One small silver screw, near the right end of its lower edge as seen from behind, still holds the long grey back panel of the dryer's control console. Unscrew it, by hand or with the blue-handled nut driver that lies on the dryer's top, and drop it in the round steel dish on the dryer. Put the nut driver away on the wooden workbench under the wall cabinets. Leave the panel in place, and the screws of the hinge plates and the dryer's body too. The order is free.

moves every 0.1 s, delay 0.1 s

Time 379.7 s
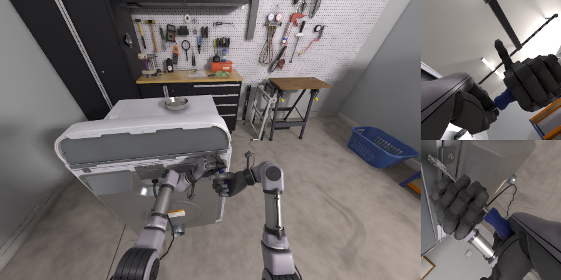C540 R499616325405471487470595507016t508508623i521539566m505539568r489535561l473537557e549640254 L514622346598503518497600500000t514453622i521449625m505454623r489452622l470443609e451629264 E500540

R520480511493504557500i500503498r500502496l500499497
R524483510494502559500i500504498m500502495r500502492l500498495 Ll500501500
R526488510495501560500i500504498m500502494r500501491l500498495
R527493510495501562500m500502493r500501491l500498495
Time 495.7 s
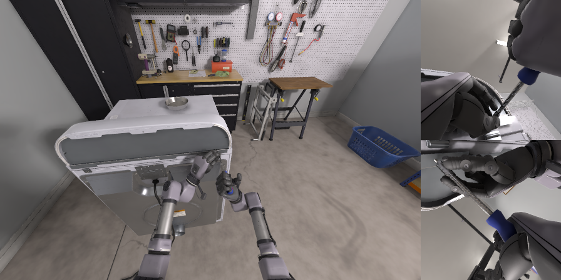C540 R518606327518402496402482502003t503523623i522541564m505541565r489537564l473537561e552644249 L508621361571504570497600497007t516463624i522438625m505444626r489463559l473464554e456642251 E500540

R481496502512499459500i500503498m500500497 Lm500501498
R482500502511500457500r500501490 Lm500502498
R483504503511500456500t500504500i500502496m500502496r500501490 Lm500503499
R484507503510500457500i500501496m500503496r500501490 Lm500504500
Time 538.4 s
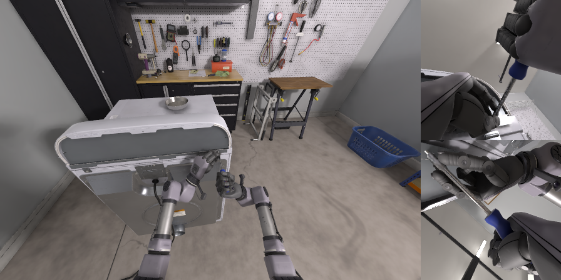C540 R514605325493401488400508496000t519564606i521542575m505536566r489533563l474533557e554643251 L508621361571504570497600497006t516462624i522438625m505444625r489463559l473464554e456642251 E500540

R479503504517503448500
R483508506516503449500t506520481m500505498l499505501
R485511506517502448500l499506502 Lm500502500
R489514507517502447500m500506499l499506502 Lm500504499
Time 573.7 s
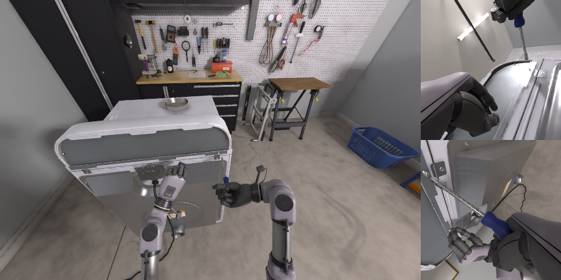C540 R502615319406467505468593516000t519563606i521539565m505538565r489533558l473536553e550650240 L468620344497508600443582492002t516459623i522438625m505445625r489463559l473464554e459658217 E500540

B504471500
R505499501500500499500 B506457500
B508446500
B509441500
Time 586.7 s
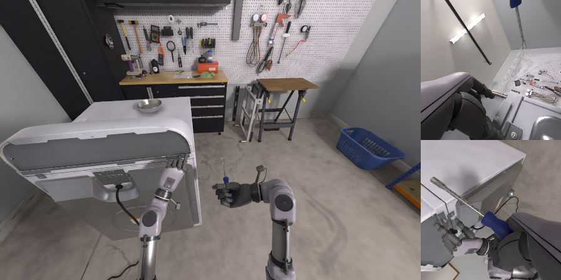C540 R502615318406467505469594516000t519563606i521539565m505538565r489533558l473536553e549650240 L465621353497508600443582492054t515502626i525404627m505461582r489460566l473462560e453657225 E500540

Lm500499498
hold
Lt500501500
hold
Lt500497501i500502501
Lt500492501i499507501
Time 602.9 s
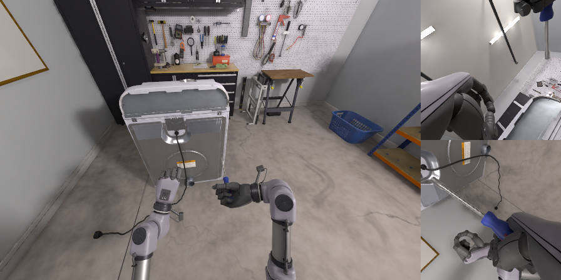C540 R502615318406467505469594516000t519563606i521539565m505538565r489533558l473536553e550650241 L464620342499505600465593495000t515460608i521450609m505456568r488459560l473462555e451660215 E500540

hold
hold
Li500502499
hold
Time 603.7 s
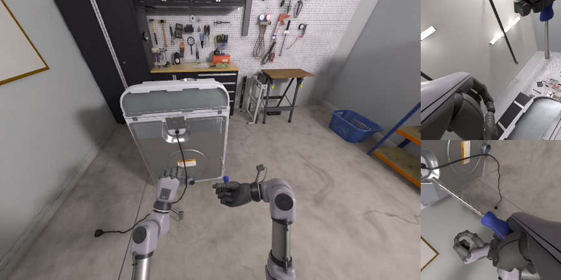C541 R502615319406467505469594516000t519563606i521539565m505538565r489533558l473536553e549649240 L464620343499504600465593495000t515460608i521450609m505456568r488459560l473462555e451660214 E500541

E500576
E500571
E500547
hold
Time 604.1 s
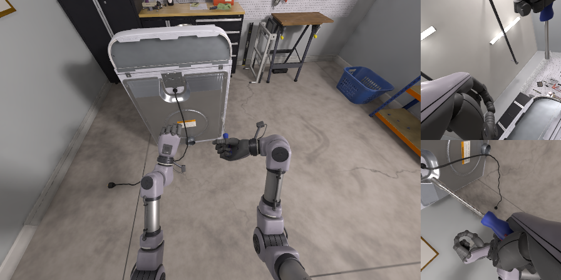C557 R502609322406467505469594516000t519563606i521539565m505538565r489533558l473536553e549643244 L464614346499504600465593495000t515460608i521450609m505456568r488459560l473462555e451653218 E500557

hold
hold
hold
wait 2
L504504497499503502500i500501499
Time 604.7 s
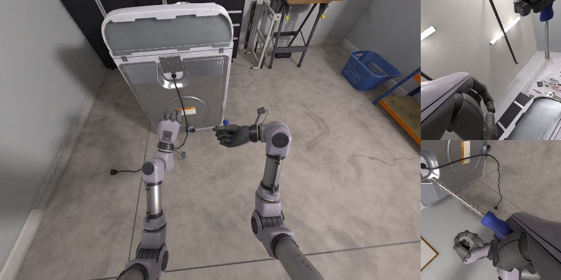C560 R502608323406467505469594516000t519563606i521539565m505538565r489533558l473536553e549642245 L464613347499504600465593495000t515460608i521450609m505456568r488459560l473462555e451652219 E500560

L508508493499506505500t500504500i500495500m500500502r500501502l500500501
L511512489498509507500t500511501i501487501m500500505r500501504l500501503
L512516487496511508500t500514501i501484501m500500506r500501505l500501504
L513521485494512509500
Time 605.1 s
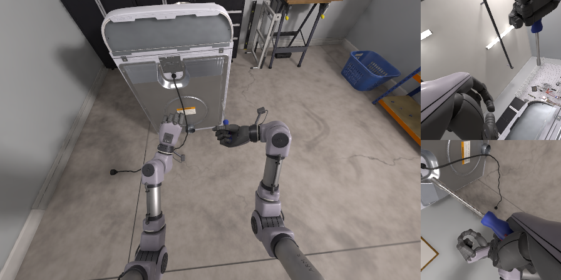C560 R502608323406467505469594516000t519563606i521539565m505538565r489533558l473536553e549642245 L467616344506506600459591497000t515464608i522444609m505456570r489460562l473462556e450653217 E500560

L514525483492512510500t500505500m500500502r500500502
L513528482491512511500t500501500i500499500
L511529481490512511500
L507530481489511510500
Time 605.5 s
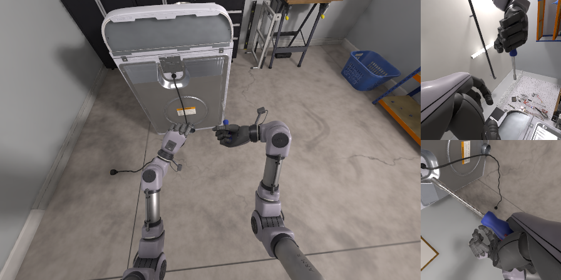C560 R502608323406467505469594516000t519563606i521539565m505538565r489533558l473536553e549642245 L473626337521518596445584496014t515474608i523433610m505456574r489460566l473463559e449654212 E500560

L505531481487510509500
L503532480486509509500
L501532480486508510500
L499533479485507510500
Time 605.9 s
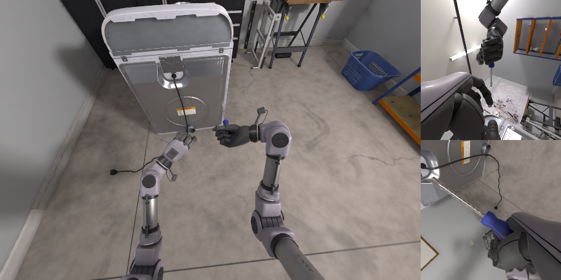C560 R502608323406467505469594516000t519563606i521539565m505538565r489533558l473536553e549642245 L476640329531538587433574491014t515474608i523433610m505456574r489460566l473463559e448654207 E500560

L497531479485505509500
L494531478484504509500
L492531477483504509500
L490530476483503509500
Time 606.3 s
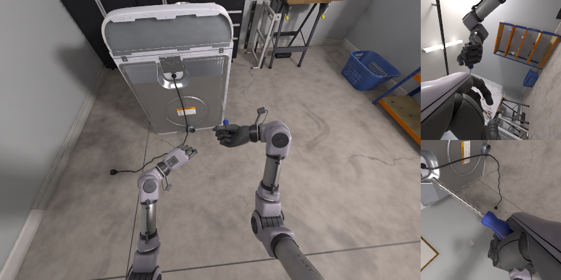C560 R502608323406467505469594516000t519563606i521539565m505538565r489533558l473536553e549642245 L475654319530560574423561482014t515474608i523433610m505456574r489460566l473463559e447654202 E500560

L489528476484502509500
L488526476484500508500
L486525475483500508500
L484524474482499509500
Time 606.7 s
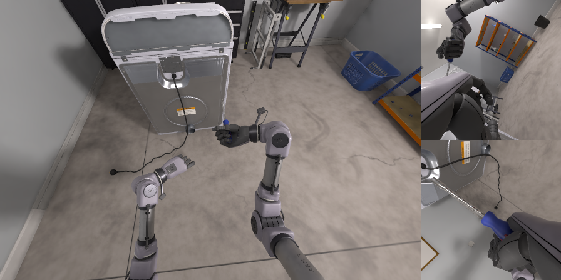C560 R502608323406467505469594516000t519563606i521539565m505538565r489533558l473536553e549642245 L470667308524579556416546471014t515474608i523433610m505456574r489460566l473463559e445655198 E500560

L483522474483498509500
L484520474484497508500
L482519473484497508500
L481517473484496509500
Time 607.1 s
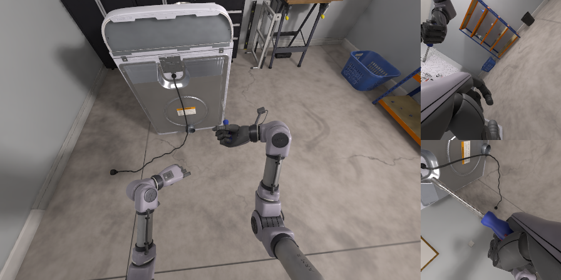C560 R502608323406467505469594516000t519563606i521539565m505538565r489533558l473536553e549642245 L463677296512593535412527460014t515474608i523433610m505456574r489460566l473463559e444654194 E500560

L480515473484496509500
L481514472484495509500
L481512473484494509500
L482509474485494508500
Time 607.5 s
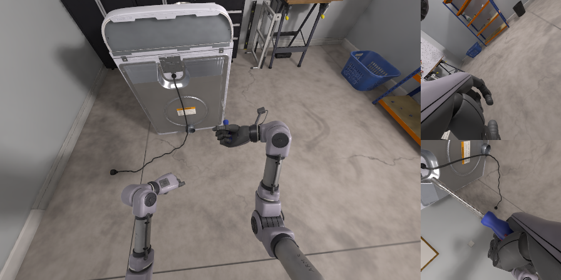C560 R502608323406467505469594516000t519563606i521539565m505538565r489533558l473536553e549642245 L454684284499599514413505451014t515474608i523433610m505456574r489460566l473463559e443654190 E500560

L483507477488494507500
L486505482490495506500
L489504486492496505500
L494502492495498503500
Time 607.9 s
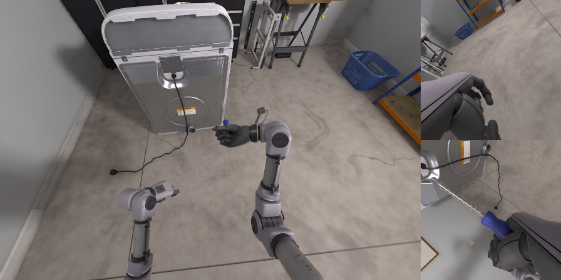C560 R502608323406467505469594516000t519563606i521539565m505538565r489533558l473536553e549642245 L447688273488599494418487444014t515474608i523433610m505456574r489460566l473463559e442654188 E500560

hold
hold
hold
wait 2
L501500501
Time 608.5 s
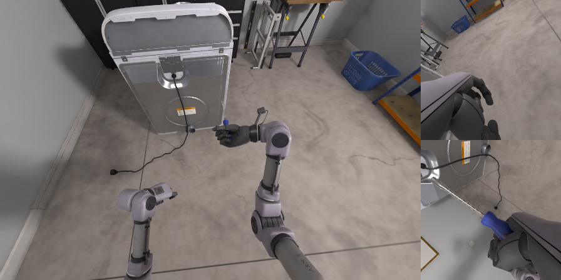C560 R502608323406467505469594516000t519563606i521539565m505538565r489533558l473536553e549642245 L445688271486598490420482443014t515474608i523433610m505456574r489460566l473463559e442654187 E500560

hold
hold
hold
hold
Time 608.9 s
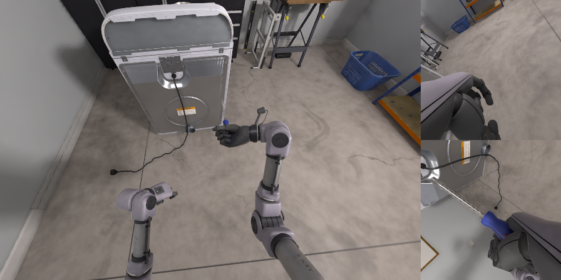C560 R502608323406467505469594516000t519563606i521539565m505538565r489533558l473536553e549642245 L445688271486598490420482443014t515474608i523433610m505456574r489460566l473463559e443654188 E500560

R500502500 L500503500
R500507500e500507500 L500507500e500507500
R500513500e500513500 L500512500e500514500
R500517500e500518501 L500516500e500519500
R500520500e500520500 L500521500e500520499
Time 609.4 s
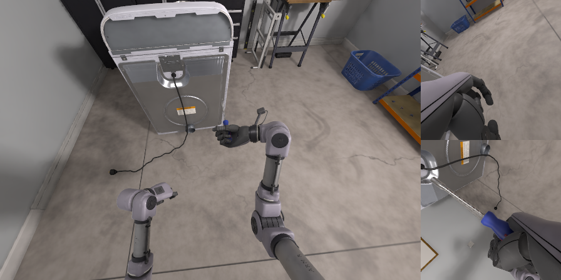C560 R502608323406467505469594516000t519563606i521539565m505538565r489533558l473536553e549642245 L445688271486598490420482443014t515474608i523433610m505456574r489460566l473463559e443654188 E500560

R500525500e500522498 L500525500e500521499
R500527500e500523497 L500527500e500521498
R500523500e500521499 L500523499e500521499
R500520500e500521500 L500521500e500521499
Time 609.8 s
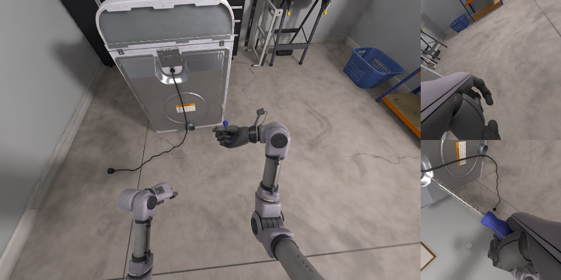C560 R502609323406467505468594516000t519563606i521539565m505538565r489533558l473536553e549643244 L445690271486598490420483443014t515474608i523433610m505456574r489460566l473463559e443654187 E500560

R500521500e500522500 L500521500e500522500
R500521500e500521500 L500521500e500521500
R500520500e500521500 L500520500e500521500
R500520500e500521500 L500521500e500521500
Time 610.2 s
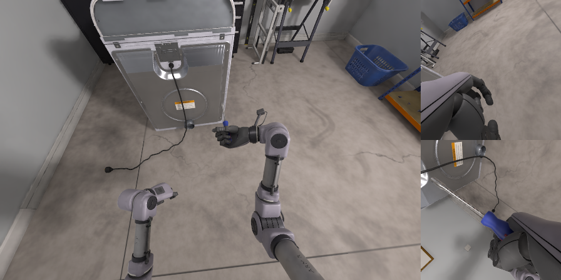C560 R502610323406467505469594516000t519563606i521539565m505538565r489533558l473536553e549643244 L445690271486598490420483443014t515474608i523433610m505456574r489460566l473463559e443653187 E500560

R500520500e500521501 L500520500e500521500
R500521500e500521500 L500521500e500521500
R500521500e500521500 L500521500e500521500
R500522500e500521500 L500522500e500521500
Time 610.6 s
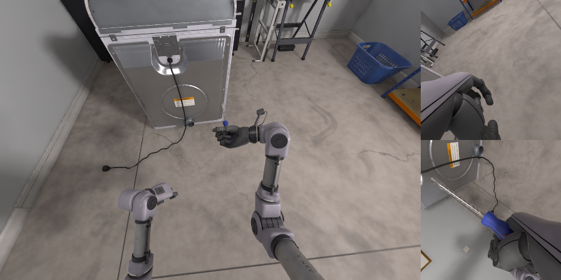C560 R502609323406467505468594516000t519563606i521539565m505538565r489533558l473536553e549643244 L445690271486598490420482443014t515474608i523433610m505456574r489460566l473463559e443654187 E500560

R500520500e500521501 L500520500e500521500
R500520500e500521501 L500520500e500521500
R500520500e500520501 L500520500e500521500
R500522500e500522500 L500522500e500521500
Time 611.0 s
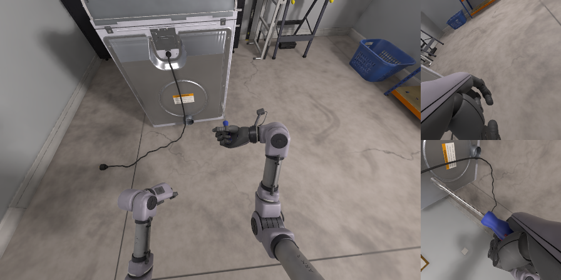C560 R502609323406467505468594516000t519563606i521539565m505538565r489533558l473536553e549643244 L445690271486598490420482443014t515474608i523433610m505456574r489460566l473463559e443653187 E500560

R500521500e500521500 L500521500e500522500
R500521500e500521500 L500521500e500521500
R500520500e500520501 L500520500e500521500
R500521500e500521500 L500521500e500521500
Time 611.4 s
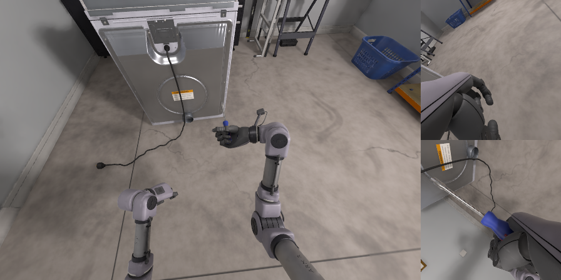C560 R502609323406467505468594516000t519563606i521539565m505538565r489533558l473536553e549643244 L445690271486598490420482443014t515474608i523433610m505456574r489460566l473463559e443653187 E500560

R500519500e500521501 L500520500e500522500
R500516500e500520503 L500516500e500522501
R500511500e500515503 L500511500e500517501
L500505501e500508501
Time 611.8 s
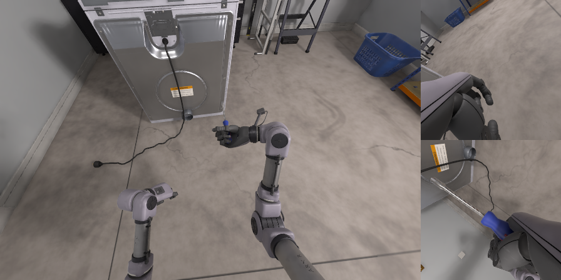C560 R502608323406467505469594516000t519563606i521539565m505538565r489533558l473536553e549642245 L445689271486598490420482443014t515474608i523433610m505456574r489460566l473463559e443654187 E500560

hold
hold
hold
R500501500
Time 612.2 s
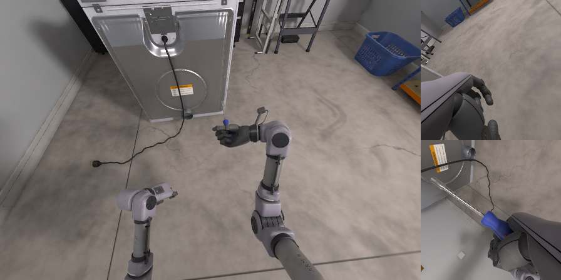C560 R502607323406467505469594516000t519563606i521539565m505538565r489533558l473536553e549642245 L445688271486598490420482443014t515474608i523433610m505456574r489460566l473463559e443654188 E500560

hold
B501499500
B503496500
B506491499
B509487499
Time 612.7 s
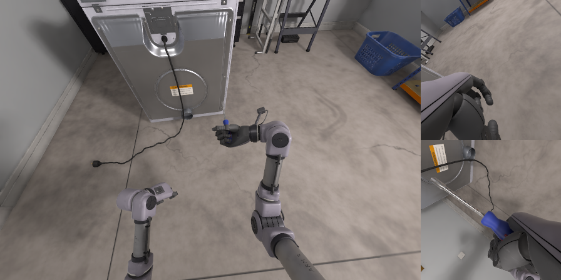C560 R502608323406467505468594516000t519563606i521539565m505538565r489533558l473536553e549642245 L445688271486598490420482443014t515474608i523433610m505456574r489460566l473463559e443654188 E500560

B512483499
B514479498
B517474498
B519470498
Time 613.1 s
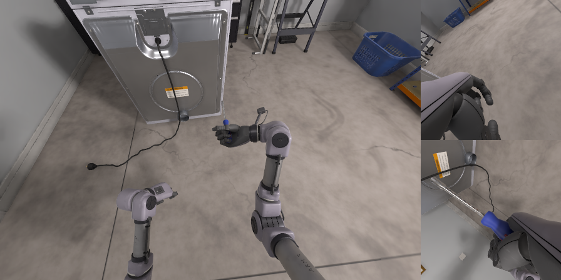C560 R502608323406467505468594516000t519563606i521539565m505538565r489533558l473536553e548642244 L445688271486598490420482443014t515474608i523433610m505456574r489460566l473463559e442654187 E500560

B522466497
B524463497
B527460497
B529456497
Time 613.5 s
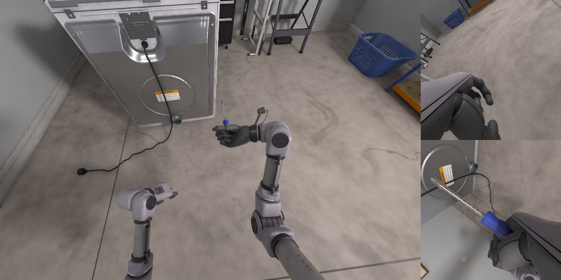C560 R502608323406467505468594516000t519563606i521539565m505538565r489533558l473536553e547642243 L445688271486598490420482443014t515474608i523433610m505456574r489460566l473463559e441654186 E500560

B531454496
B533449496
B535447495
B536445495
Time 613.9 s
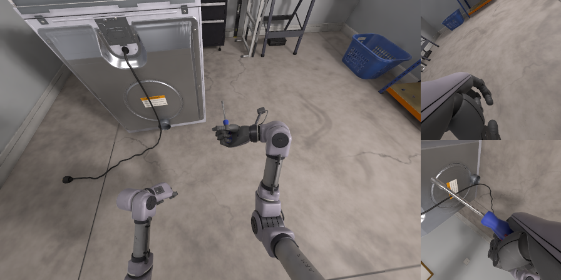C560 R502608323406467505468594516000t519563606i521539565m505538565r489533558l473536553e547642243 L445688271486598490420482443014t515474608i523433610m505456574r489460566l473463559e440654186 E500560

B538442495
B538442496
B540440496
B541438495
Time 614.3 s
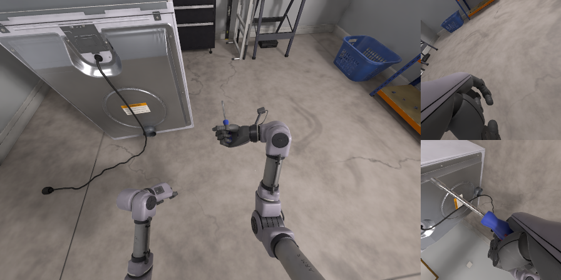C560 R502608323406467505469594516000t519563606i521539565m505538565r489533558l473536553e546642243 L445688271486598490420483443014t515474608i523433610m505456574r489460566l473463559e440654185 E500560

B542436495
B542435495
B542436495
B542436494
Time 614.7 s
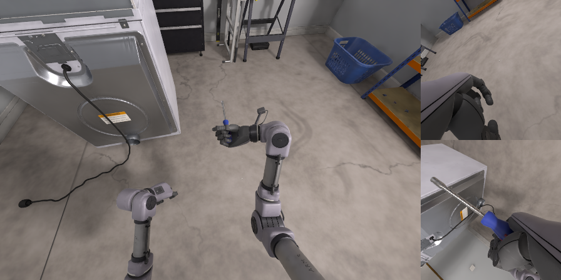C560 R502608323406467505469594516000t519563606i521539565m505538565r489533558l473536553e546642242 L445688271486598490419483443014t515474608i523433610m505456574r489460566l473463559e439654185 E500560

B543435494
B542437495
B542436495
B540438495
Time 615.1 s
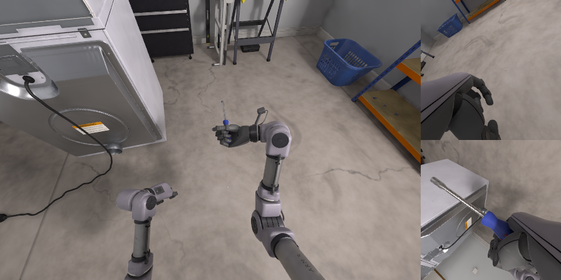C560 R502608323406467505468594516000t519563606i521539565m505538565r489533558l473536553e546642243 L445688271486598490420482443014t515474608i523433610m505456574r489460566l473463559e440654185 E500560

B539440495
B539441496
B539442496
B537444496
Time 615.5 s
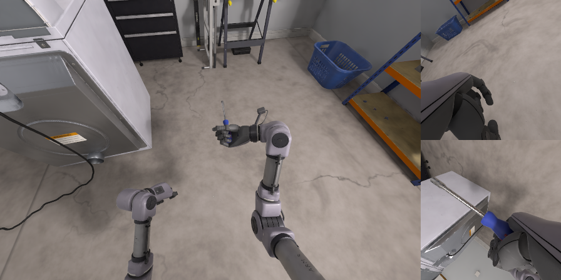C560 R502608323406467505468594516000t519563606i521539565m505538565r489533558l473536553e546642243 L445688271486598490420482443014t515474608i523433610m505456574r489460566l473463559e440654186 E500560

B535446495
B534448495
B532452496
B530455497
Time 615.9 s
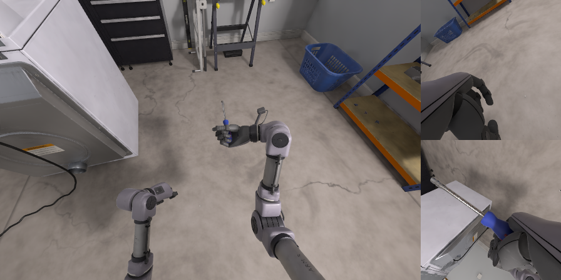C560 R502608323406467505469594516000t519563606i521539565m505538565r489533558l473536553e546642243 L445688271486598490420483443014t515474608i523433610m505456574r489460566l473463559e440654186 E500560

B527459497
B525462497
B523466497
B520469497
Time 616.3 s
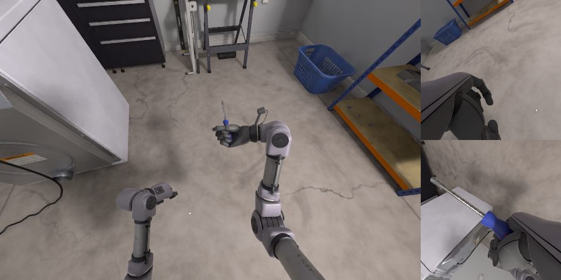C560 R502608323406467505469594516000t519563606i521539565m505538565r489533558l473536553e547642243 L445688271486598490420483443014t515474608i523433610m505456574r489460566l473463559e441654186 E500560

B517473498
B515477498
B512482499
B509487499
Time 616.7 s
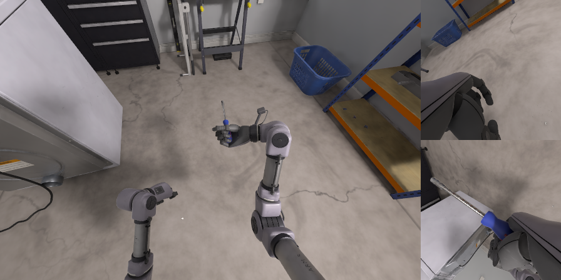C560 R502608323406468505469594516000t519563606i521539565m505538565r489533558l473536553e548642244 L445688271486598490420483443014t515474608i523433610m505456574r489460566l473463559e442654187 E500560

B506491499
B504494499
hold
hold
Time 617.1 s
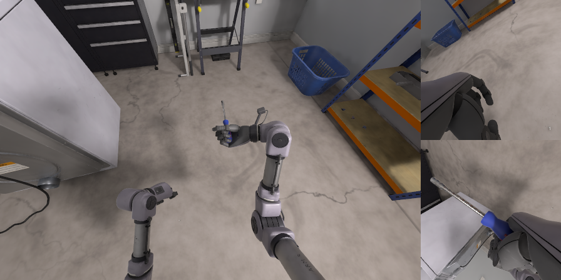C560 R502608323406467505469594516000t519563606i521539565m505538565r489533558l473536553e549642245 L445688271486598490420482443014t515474608i523433610m505456574r489460566l473463559e443654188 E500560

hold
hold
B504498507
B511494519
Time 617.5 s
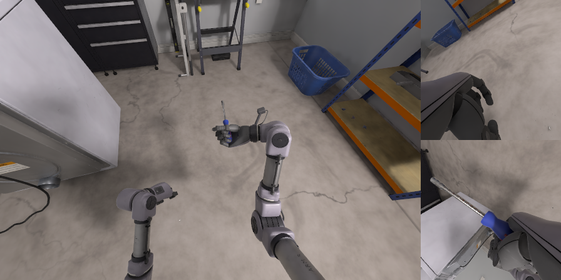C560 R502608323406467505468594516000t519563606i521539565m505538565r489533558l473536553e550642245 L445688271486598490420482443014t515474608i523433610m505456574r489460566l473463559e443654188 E500560

B520489534
B528485547
B535481559
B540479567
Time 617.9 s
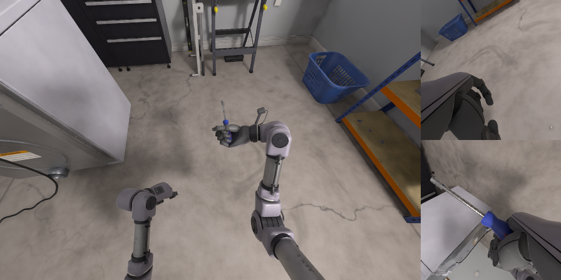C560 R502608323406467505468594516000t519563606i521539565m505538565r489533558l473536553e549642242 L445688271486598490420483443014t515474608i523433610m505456574r489460566l473463559e442653187 E500560

B544478573
B545478576
B544479574
B542480570
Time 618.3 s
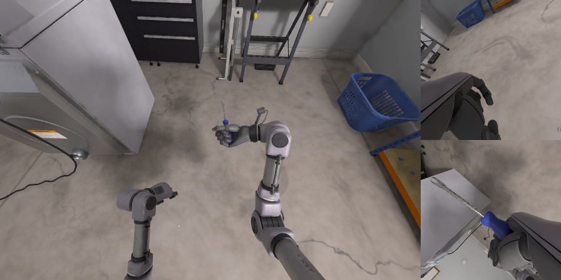C560 R502608323406467505468594516000t519563606i521539565m505538565r489533558l473536553e549642241 L445688271486599490419483443014t515474608i523433610m505456574r489460566l473463559e441654187 E500560

B538481563
B531484553
B523487541
B515491527
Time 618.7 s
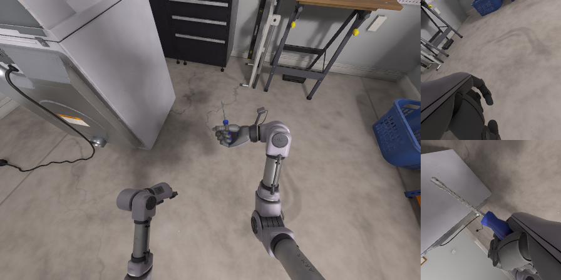C560 R502607323406467505468594516000t519563606i521539565m505538565r489533558l473536553e549642242 L445688271486599490419483443014t515474608i523433610m505456574r489460566l473463559e442654187 E500560

B507496512
hold
hold
hold
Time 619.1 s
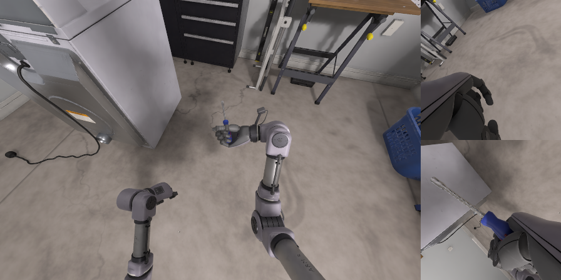C560 R502608323406467505468594516000t519563606i521539565m505538565r489533558l473536553e549642245 L445688271486598490420483443014t515474608i523433610m505456574r489460566l473463559e443654188 E500560

hold
hold
hold
hold
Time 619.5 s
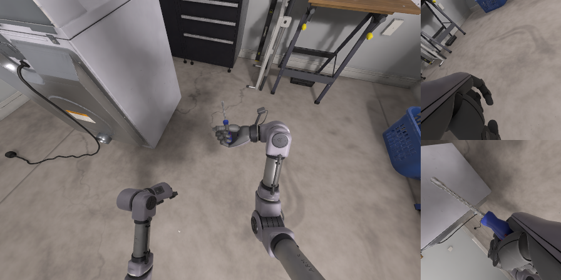C560 R502608323406467505469594516000t519563606i521539565m505538565r489533558l473536553e549642245 L445688271486598490420483443014t515474608i523433610m505456574r489460566l473463559e443654188 E500560

hold
L504509501501501498500t501497500i500503500
L508519503501502496500t501497499i500503499m500500499r500500499
L512529503502503493500t500499500i500501500m500501500r500501500
